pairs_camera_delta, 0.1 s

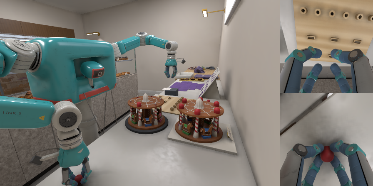R -190 266 427, 4 96 26, 29 -26 92, 19, tips 0 -15 123, 17 0 124, 0 17 124, -15 0 124. L 231 -126 1031, 4 96 27, 32 24 -92, 26, tips 0 19 123, 20 0 123, 0 -20 123, -19 0 123. Base. Camera 1224, -5 -96 -27

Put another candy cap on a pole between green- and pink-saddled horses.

R: position x=+0 y=+0 z=+0 grip=-17 thumb thumb_x=+0 thumb_y=+10 thumb_z=-4 index index_x=-12 index_y=+0 index_z=-6 middle middle_x=+0 middle_y=-14 middle_z=-6 ring ring_x=+13 ring_y=+0 ring_z=-7 | L: position x=+0 y=+0 z=+0 grip=+1 thumb thumb_x=+0 thumb_y=+0 thumb_z=+0 index index_x=+0 index_y=+0 index_z=+0 middle middle_x=+0 middle_y=+0 middle_z=+0 ring ring_x=-1 ring_y=+0 ring_z=-1 | base forward=+0 left=+0 turn_left=+0.0
